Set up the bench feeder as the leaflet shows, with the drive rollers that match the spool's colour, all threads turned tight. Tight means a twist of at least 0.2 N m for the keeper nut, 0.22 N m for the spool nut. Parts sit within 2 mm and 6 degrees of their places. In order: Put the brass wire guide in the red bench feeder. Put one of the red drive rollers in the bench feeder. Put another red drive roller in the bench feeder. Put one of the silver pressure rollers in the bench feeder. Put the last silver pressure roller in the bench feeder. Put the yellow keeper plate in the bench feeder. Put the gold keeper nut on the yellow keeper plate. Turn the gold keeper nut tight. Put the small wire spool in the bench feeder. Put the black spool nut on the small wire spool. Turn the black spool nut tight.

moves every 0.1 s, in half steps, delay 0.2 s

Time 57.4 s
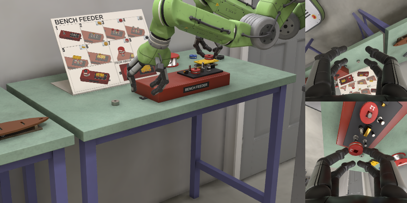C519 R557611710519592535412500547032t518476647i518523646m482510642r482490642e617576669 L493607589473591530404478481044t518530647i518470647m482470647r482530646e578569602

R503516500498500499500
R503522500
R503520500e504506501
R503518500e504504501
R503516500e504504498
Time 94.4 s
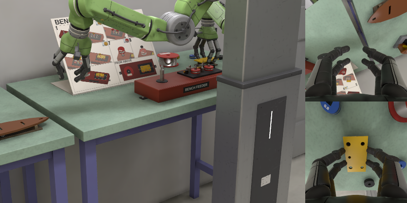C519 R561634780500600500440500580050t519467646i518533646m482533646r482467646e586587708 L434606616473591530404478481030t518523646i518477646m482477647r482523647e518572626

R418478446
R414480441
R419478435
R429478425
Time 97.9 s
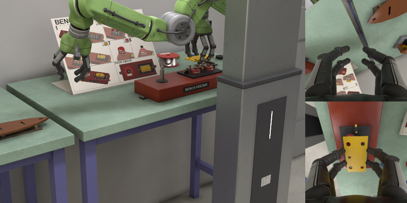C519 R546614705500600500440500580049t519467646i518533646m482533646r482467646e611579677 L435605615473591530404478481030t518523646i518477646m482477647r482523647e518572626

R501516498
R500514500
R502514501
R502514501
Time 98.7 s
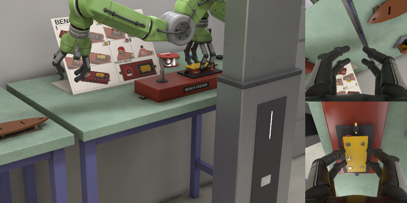C519 R546622705501600500440500580049t519467646i518533646m482533646r482467646e613582677 L435606615473591530404478481030t518523646i518477646m482477647r482523647e518572626

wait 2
Rt500507498i500490498m500490498r500511498
Rt500501500i500499500m500499500r500501500
Rt500499500i500501500m500501500r500499500
Rt500498500i500501500m500501500r500499500
Rt500498500i500502500m500502500r500498500
Rt500498500i500502500m500502500r500498500
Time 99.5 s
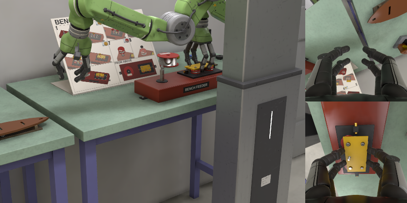C519 R546622705501600500440500580053t519465646i518535646m482535646r482465646e613582677 L435606615473591530404478481030t518523646i518477646m482477647r482523647e518572627

Rt500495500i500505500m500504500r500495500
hold
Rt500497501m500503501
Ri500501501
R501494498
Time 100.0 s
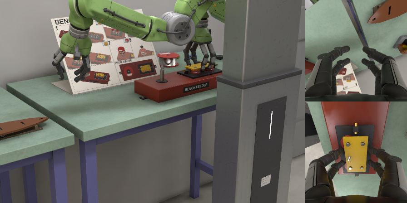C519 R546622705501600500440500580063t519460646i518539646m482539646r482461646e613582677 L435606615473591530404478481030t518523646i518477646m482477647r482523647e518572627

R501482498
R500466500
R500454500
R500460500
R502480501
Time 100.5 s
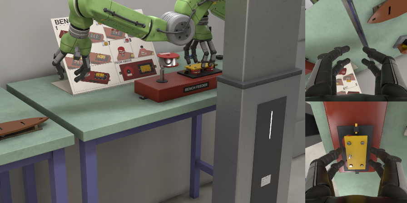C519 R546618705501600500440500580064t519460647i518540647m482540647r482460646e612581677 L435606615473591530404478481030t518523646i518477646m482477647r482523647e518572627

hold
hold
R500500500
R500500500500478500500t500506500i500494500m500494500r500505501
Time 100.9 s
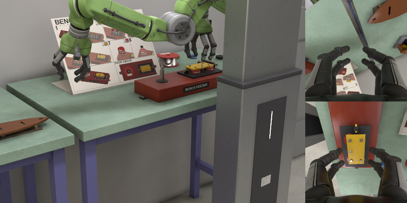C519 R546613705501600500440500580064t519460647i518540647m482540647r482460646e612577677 L435606615473591530404478481030t518523646i518477646m482477647r482523647e518572627

R501500498500438500500t500511500i500489500m500489500r500511501
R503500500500408500500t500512500i500488500m500488500r500512501
R502500501500398500500t500512500i500488500m500488500r500512500
R500500500500398500500t500503499i500496499m500496499r500504499
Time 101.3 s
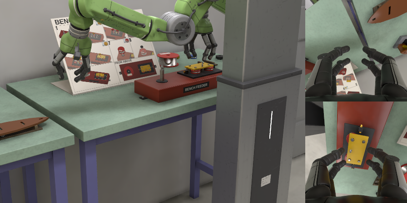C519 R546613705501600500419500558049t519468647i518533647m482533647r482467647e612576677 L434606615473591530404478481030t518523646i518477646m482477647r482523647e518572627

R501500498498400499500t500509498i500488497m500488497r500512497
R501498498498400499500t500504500i500496500m500496500r500505500e507474498 Le500502500
R500498500499398502500t500504499i500494499m500494499r500506499
R492500514499414502500t500510497i500486496m500486496r500514496
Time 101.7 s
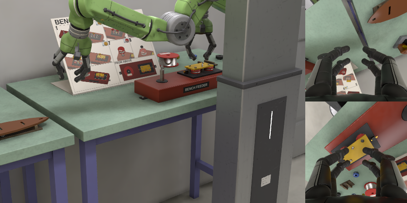C519 R546613705501600500401501487027t519478646i518521645m482521645r482478645e613572677 L435606615473591530404478481030t518523646i518477646m482477647r482523647e518572626

R480500537500444500500t500502500i500497500m500498500r500503500
R467498560500464500500t500497502i500505502m500505502r500495502
R459500575500468500500
R457500581502466501500r500495501
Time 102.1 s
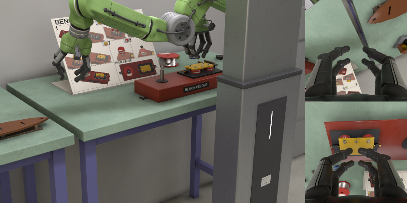C519 R543613710501600500422501438014t519484645i518514645m482514644r482486645e611569677 L435605615473591530404478480030t518523646i518477646m482477647r482523647e518572626

R461498583502464501500
R464496585502464501500
R468494586502464501500
R471494586502464501500
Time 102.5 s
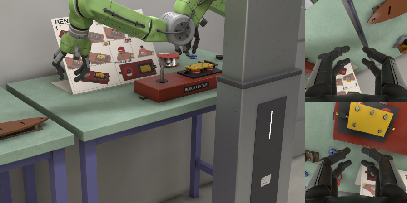C519 R534613728501600500440500420026t519479647i518521647m482521647r482479646e596568683 L434606615473591530404478480030t518523646i518477646m482477647r482523647e518572626

R475494586502464501500
R479494589502464501500
R481492588502464501500
R486492589502464501500
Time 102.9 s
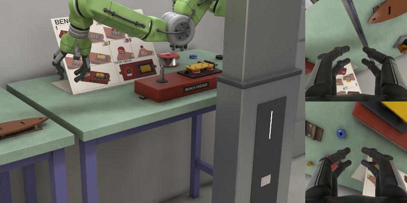C519 R528612746501600499464500407026t519479647i518521647m482521647r482479646e584565694 L434606615473591530404478481030t518523646i518477646m482477647r482523647e518572626

R490494590503464502500
R493498590503466502500
R495504586502466501500
R499508584502464501500
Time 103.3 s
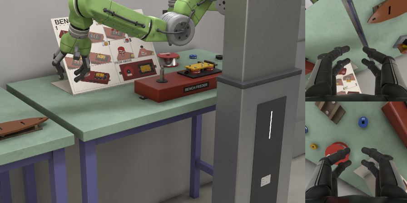C519 R525611765501600500491500400026t519479647i518521647m482521647r482479646e575561706 L434606615473591530404478481030t518523646i518477646m482477647r482523647e518572626

R504514585502464501500
R509520584502464501500
R512526581503464502500
R515532581503464502500
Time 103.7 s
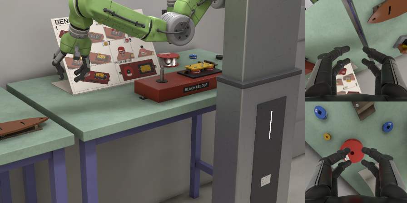C519 R524614784501600499517499402026t519479647i518521647m482521647r482479646e569557720 L434606615473591530404478481030t518523646i518477646m482477647r482523647e518572626

R519538579502464501500
R519538574502466501500
R518536566503470502500
R515528551503476502500
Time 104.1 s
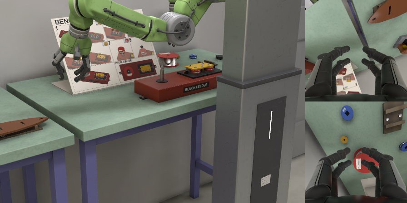C519 R528622801501600498543498410026t519479647i518521647m482521647r482479646e566554733 L434606615473591530404478481030t518523646i518477646m482477647r482523647e518572627

R510518533503484502500
R505508516
R504502505503498500500
hold
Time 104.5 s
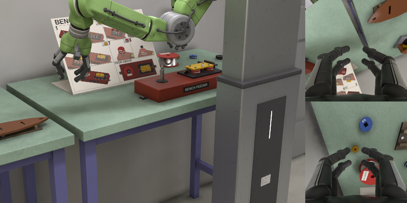C519 R530627811500600499557499418026t519479647i518521647m482521647r482479646e564550743 L434606616473591530404478481030t518523646i518477646m482477647r482523647e518572627

hold
hold
hold
hold
hold
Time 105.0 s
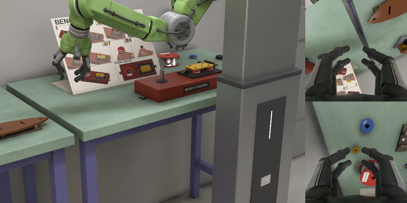C519 R530627812500600500557500418026t519479647i518521647m482521647r482479646e564550744 L434606615473591530404478481030t518523646i518477646m482477647r482523647e518572627

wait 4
R502506497500496500500
R502518497500492500500
R501532498500490500500
R500538500502488501500
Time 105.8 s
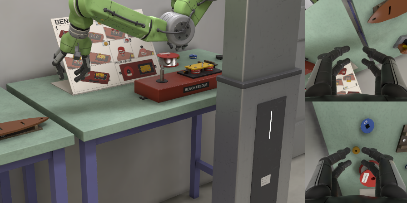C519 R530628811500600500559500419026t519479647i518521647m482521647r482479646e564550744 L434606615473591530404478481030t518523646i518477646m482477647r482523647e518572627

R501534498
R501526498
R502520497500498500500
R502514497
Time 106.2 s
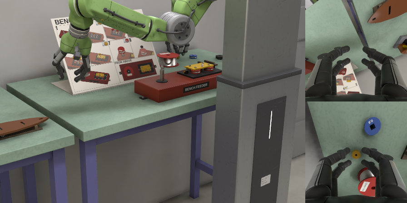C519 R530636812500600500564500423026t519479647i518521647m482521647r482479646e564552745 L434606615473591530404478481030t518523646i518477646m482477647r482523647e518572627

R501508498
hold
hold
hold
